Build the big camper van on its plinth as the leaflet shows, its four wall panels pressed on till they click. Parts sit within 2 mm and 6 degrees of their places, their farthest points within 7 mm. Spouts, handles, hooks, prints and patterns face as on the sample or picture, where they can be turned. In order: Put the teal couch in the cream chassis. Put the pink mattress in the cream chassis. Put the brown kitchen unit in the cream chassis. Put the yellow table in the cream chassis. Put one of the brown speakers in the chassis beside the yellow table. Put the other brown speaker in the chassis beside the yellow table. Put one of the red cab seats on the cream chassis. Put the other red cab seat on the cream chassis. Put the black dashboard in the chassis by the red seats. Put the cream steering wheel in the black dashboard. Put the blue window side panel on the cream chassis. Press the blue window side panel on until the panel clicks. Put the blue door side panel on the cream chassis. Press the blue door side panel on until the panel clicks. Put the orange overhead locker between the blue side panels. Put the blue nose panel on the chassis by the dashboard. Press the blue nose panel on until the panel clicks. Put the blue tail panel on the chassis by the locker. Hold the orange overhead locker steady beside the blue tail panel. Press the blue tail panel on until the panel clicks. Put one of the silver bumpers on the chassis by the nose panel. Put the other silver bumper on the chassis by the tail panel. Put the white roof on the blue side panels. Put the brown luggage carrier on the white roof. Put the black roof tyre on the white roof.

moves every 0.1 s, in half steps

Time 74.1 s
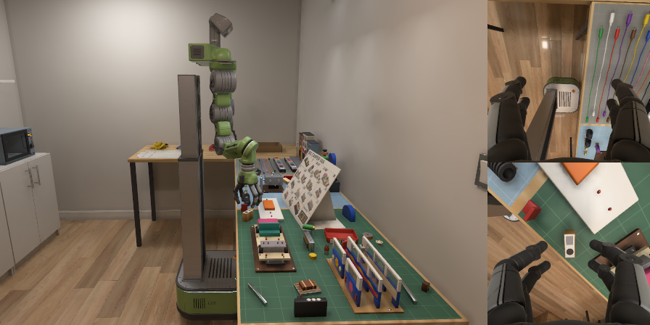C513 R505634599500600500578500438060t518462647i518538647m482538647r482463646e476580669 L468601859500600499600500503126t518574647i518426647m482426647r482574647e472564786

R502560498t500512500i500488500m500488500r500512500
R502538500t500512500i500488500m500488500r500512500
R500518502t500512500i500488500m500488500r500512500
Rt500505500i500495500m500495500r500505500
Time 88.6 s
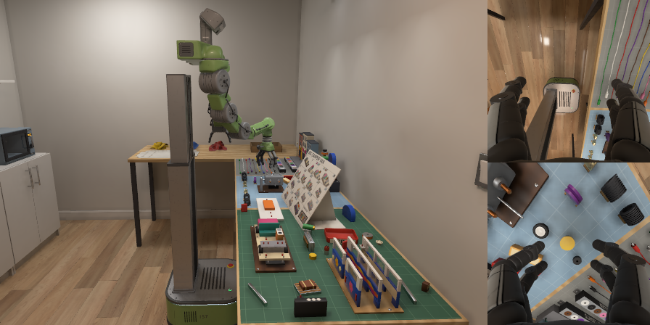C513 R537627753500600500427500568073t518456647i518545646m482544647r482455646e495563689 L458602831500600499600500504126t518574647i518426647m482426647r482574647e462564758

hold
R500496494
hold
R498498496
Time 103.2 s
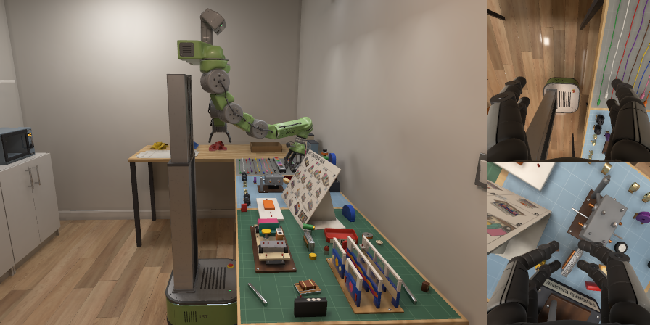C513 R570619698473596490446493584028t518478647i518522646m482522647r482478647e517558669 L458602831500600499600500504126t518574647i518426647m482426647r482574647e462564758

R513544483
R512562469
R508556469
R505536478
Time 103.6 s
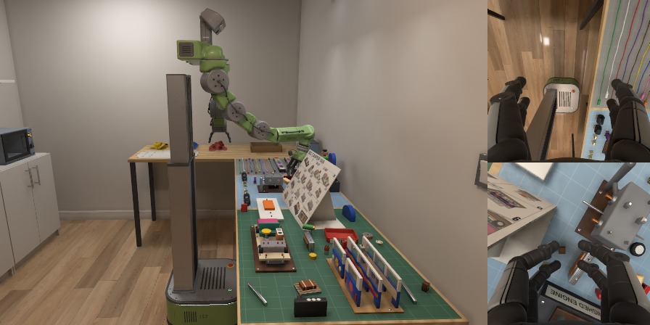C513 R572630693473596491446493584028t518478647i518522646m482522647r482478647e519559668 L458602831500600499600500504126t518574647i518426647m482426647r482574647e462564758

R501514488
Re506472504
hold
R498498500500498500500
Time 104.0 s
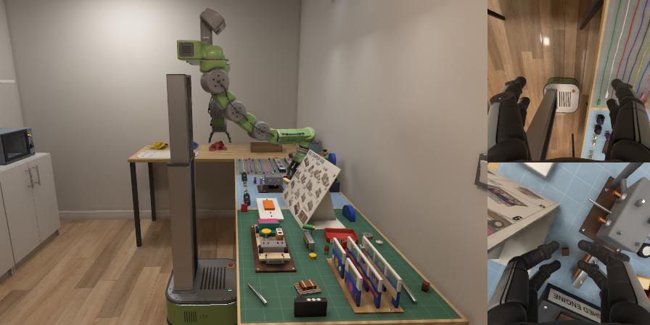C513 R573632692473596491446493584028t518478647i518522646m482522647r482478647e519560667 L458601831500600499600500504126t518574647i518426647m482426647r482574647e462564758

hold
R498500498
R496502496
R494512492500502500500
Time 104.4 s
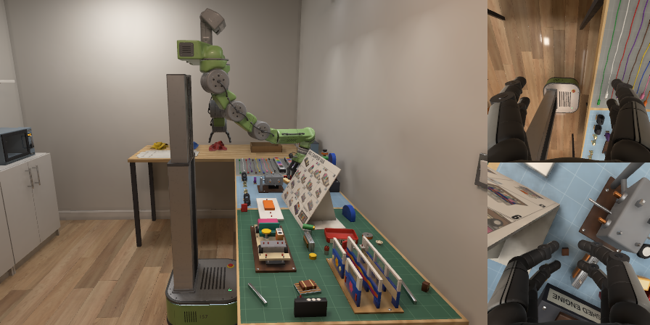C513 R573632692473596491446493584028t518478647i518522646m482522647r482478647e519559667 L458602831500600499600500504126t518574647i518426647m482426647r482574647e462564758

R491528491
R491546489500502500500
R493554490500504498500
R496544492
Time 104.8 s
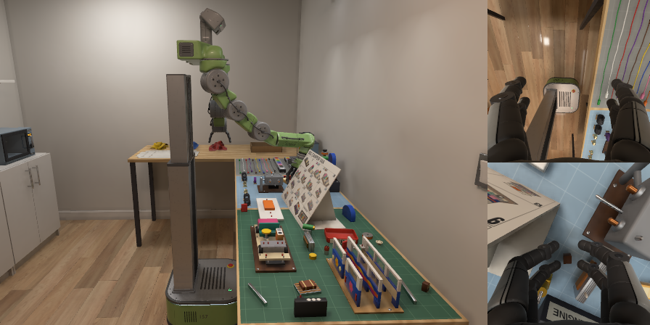C513 R571641690473596491448493585028t518478647i518522646m482522647r482478647e520560667 L458601831500600499600500504126t518574647i518426647m482426647r482574647e462564758

R498526496
R498510498
hold
hold
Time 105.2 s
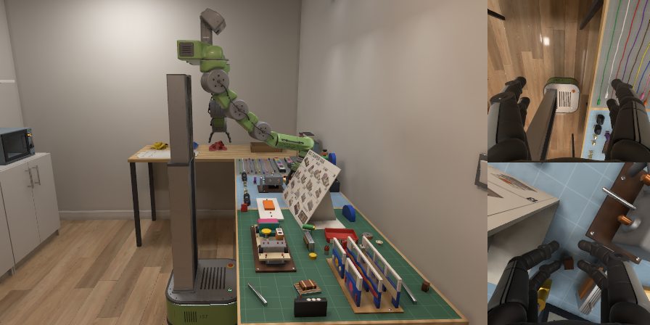C513 R571645690473596491448494585028t518478647i518522646m482522647r482478647e520560667 L458602831500600499600500504126t518574647i518426647m482426647r482574647e462564758

hold
hold
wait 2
R500498496
hold
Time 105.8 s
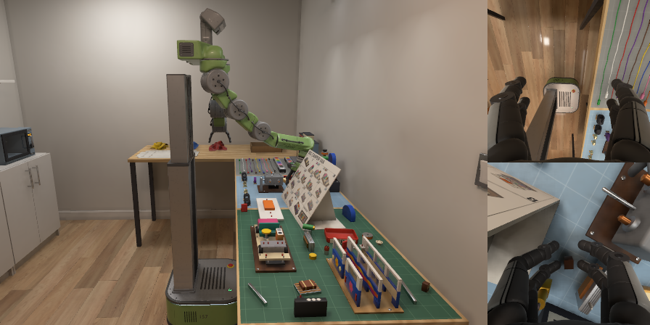C513 R571645690473596491448494585028t518478647i518522646m482522647r482478647e520560667 L458602831500600499600500504126t518574647i518426647m482426647r482574647e462564758

hold
hold
Rt500505500i500495500m500494500r500506500
R496500498
Rt500505500m500494500r500506500
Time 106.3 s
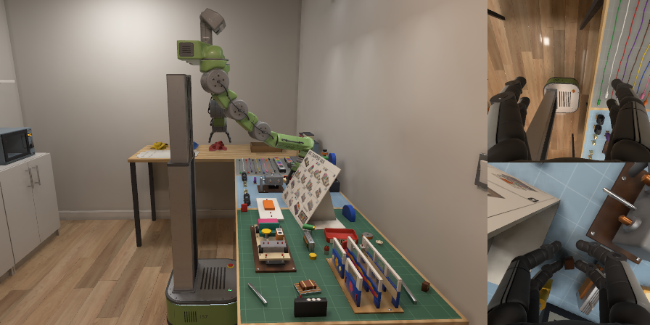C513 R571645690473596491448494585020t518483647i518518646m482517647r482483647e520560667 L458602831500600499600500504126t518574647i518426647m482426647r482574647e462564758

R498498500t500504500i500495500m500496500r500504500
Rt500502499i500498499m500497499r500503499
R498498498t500505498i500493498m500492497r500508497
R498496498t500507497i500489496m500487495r500513495
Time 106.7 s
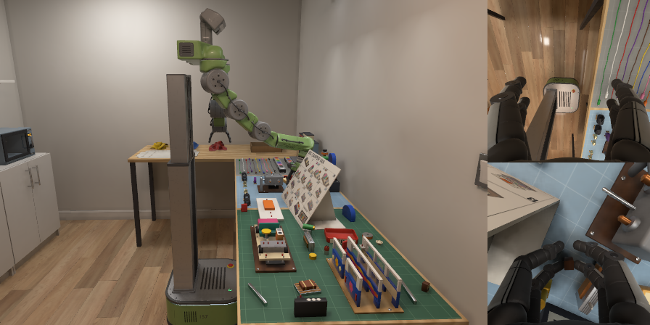C513 R571645690473596491448494585010t518487645i518513645m482514646r482486646e520560667 L458602831500600499600500504126t518574647i518426647m482426647r482574647e462564758

R500480498t500507497i500489496m500487494r500513494
R500458502i500493497m500487495r500513495
R501426514t500495503i500507504m500500501r500500501
R500402528i500508504
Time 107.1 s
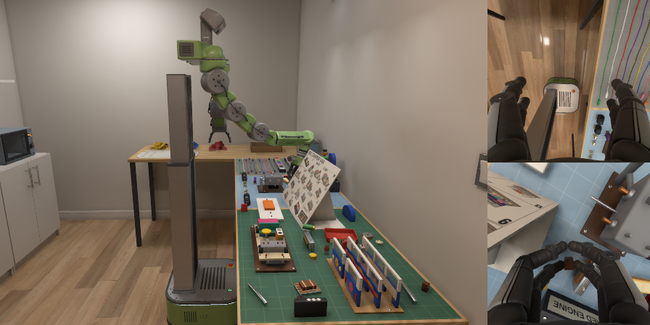C513 R572633692474596491448494585004t518489645i518509645m482515647r482485647e518561667 L458601831500600499600500504126t518574647i518426647m482426647r482574647e462564758

R492400537500500502500
R484414535
R479440517500502502500m500498499r500502499
R476462495500506502500
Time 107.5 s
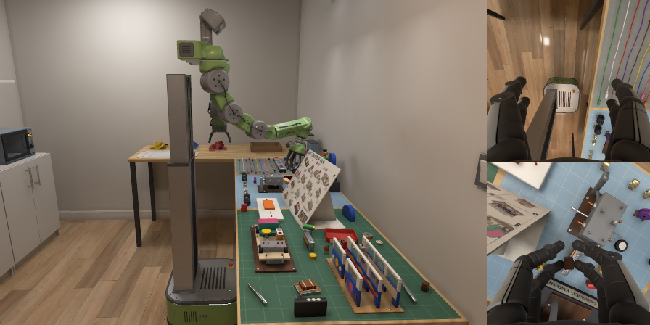C513 R568617698473596492449493586011t518487647i518513646m482515647r482485647e516559669 L458602831500600499600500504126t518574647i518426647m482426647r482574647e462564758

R475476485500508502500
R475480479500508500500m500498499r500502499
R455486453500518500500r500503499
R433492422500532502500m500497499
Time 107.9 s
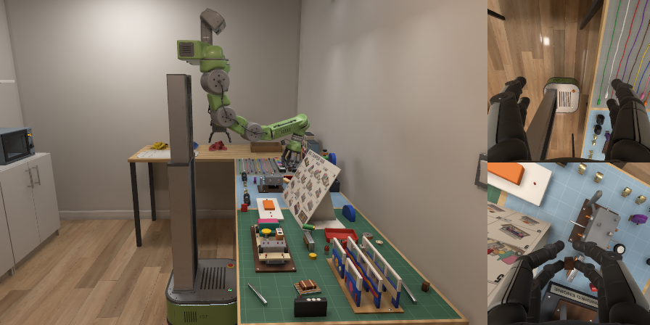C513 R561614690473596495459493591011t518487647i518514646m482515647r482485647e509561664 L458602831500600499600500504126t518574647i518426647m482426647r482574647e462564758

R428498398500542502500r500503499
R437500388498546502500
R453506381498550502500
R466510376498554502500r500504498
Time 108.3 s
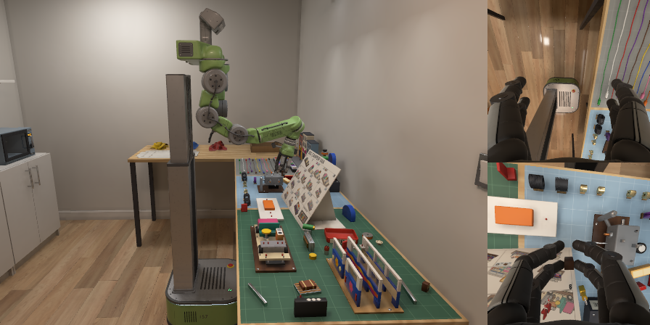C513 R549614667473596505493493599011t518486647i518514646m482515647r482485647e492562650 L458601831500600499600500504126t518574647i518426647m482426647r482574647e462564758

R472512373498556502500
R472510373498558502500m500496499
R470508374498560502500
R470508374498560500500m500496498
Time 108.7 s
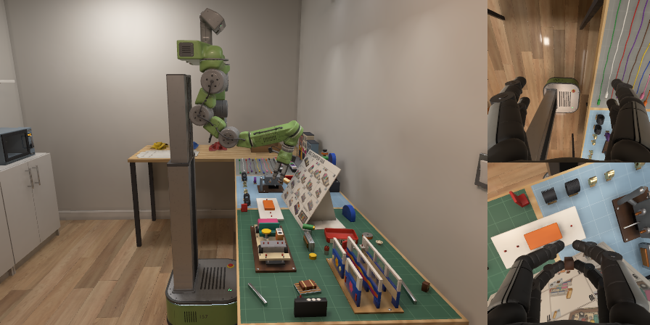C513 R544616640477596516536493593011t518486647i518514646m482515647r482486646e483564643 L458601831500600499600500504126t518574647i518426647m482426647r482574647e462564759

R470508372498560500500
R470506372498562500500m500496498r500504499
R470506374498560502500m500496499
R470506374498560502500
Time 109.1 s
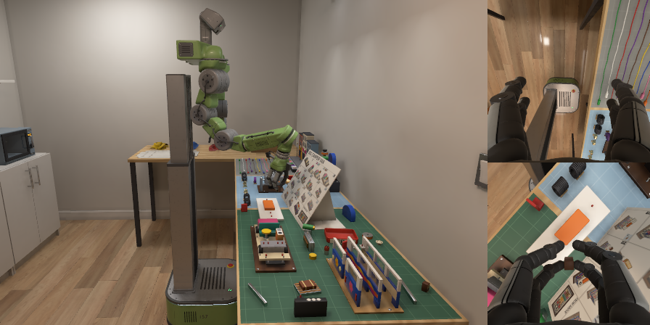C513 R538617614486596525573493568011t518486647i518514646m482514646r482486646e480567637 L458601831500600499600500504126t518574647i518426647m482426647r482574647e462564759

R468504374498558500500
R466504374498556500500m500495499
R466504374498554502500
R464502374498550502500r500505499
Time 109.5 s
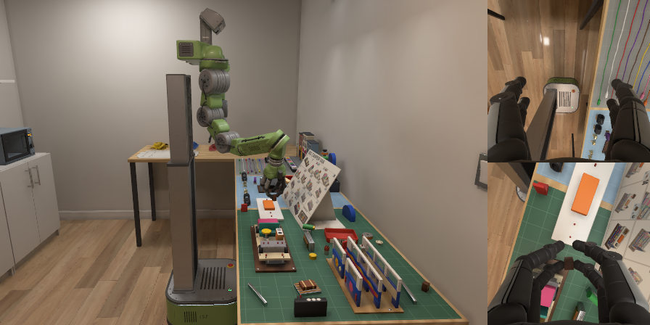C513 R531617588497596529594493534011t518486647i518514646m482514647r482485647e482568628 L458601831500600499600500504126t518574647i518426647m482426647r482574647e462564759

R464502374496546500500
R465506380496542500500m500495498
R472516400498534500500
R477528425498524500500
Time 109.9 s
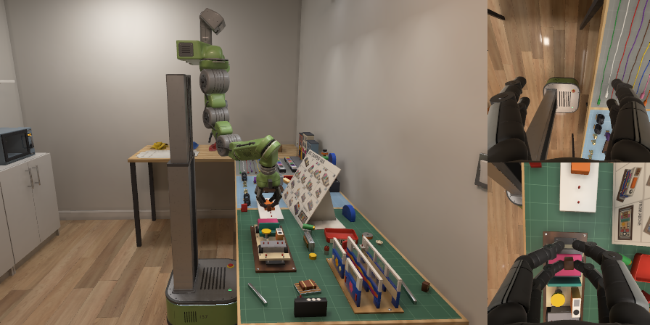C513 R525620565505596528600493507011t518486647i518514646m482514647r482485647e484569614 L458601830500600499600500504126t518574647i518426647m482426647r482574647e462564759

R488530461498512500500
R495524488r500506498
R498514498
hold
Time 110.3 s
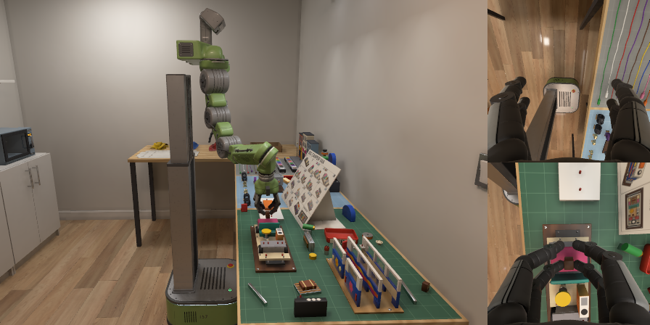C513 R524625561505596528600493503011t518486647i518514646m482514647r482486647e484570611 L458601830500600499600500504126t518574647i518426647m482426647r482574647e462564759

Re498464506
Rm500495498e498466506
Re498464506
hold
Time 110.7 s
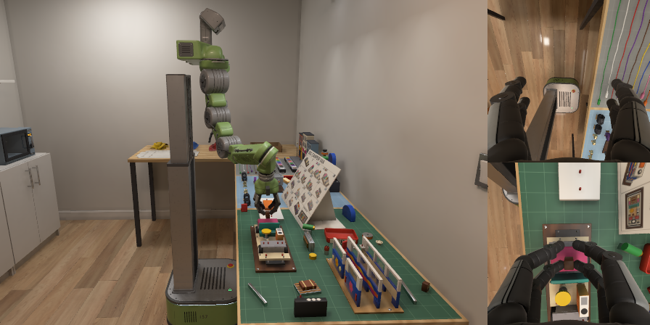C513 R524625561506596527600493503011t518486647i518514646m482514647r482486647e484571611 L458601830500600499600500504126t518574647i518426647m482426647r482574647e462564759

R500498502
Rr500507497e498464506
R498500502
hold
Rm500494498
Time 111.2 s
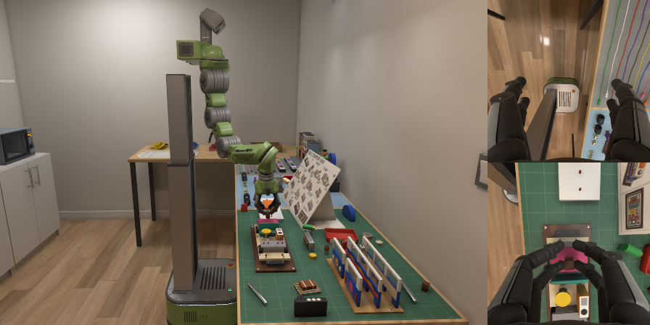C513 R524625562505596527600493503011t518486647i518514646m482515647r482486646e484571612 L458601831500600499600500504126t518574647i518426647m482426647r482574647e462564759

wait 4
Rm500493498
hold
R500500502r500506498
R502504502
R502508500500502500500
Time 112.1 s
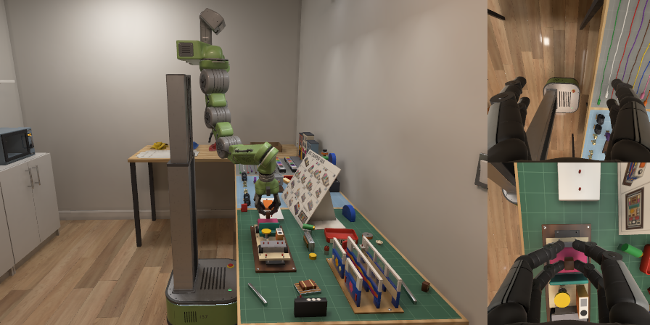C513 R525625562506596527600493503011t518486647i518514646m482514647r482486647e484571612 L458601831500600499600500504126t518574647i518426647m482426647r482574647e462564759

R500510500m500493498
R498510500
R498508500
R498506500
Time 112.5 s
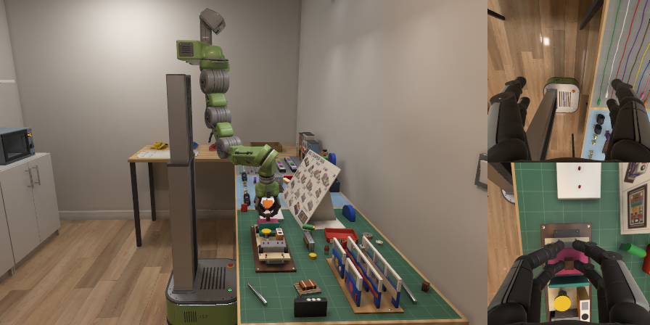C513 R525628561506596527600493503011t518486647i518514646m482514647r482486647e484571612 L458601830500600499600500504126t518574647i518426647m482426647r482574647e462564759

Rm500492497
hold
R498500502500500502500
hold
